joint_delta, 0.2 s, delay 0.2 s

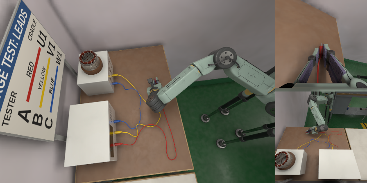R joints 59 110 -114 81 -104 109 104, 681 -401 873, -38 -71 -59, -91 18 38, 12. Torso joints 589. Base. Camera 909 -29 1660, -11 -41 -91, -93 37 -5

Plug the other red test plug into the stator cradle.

R500503501496502500494488 B500500500
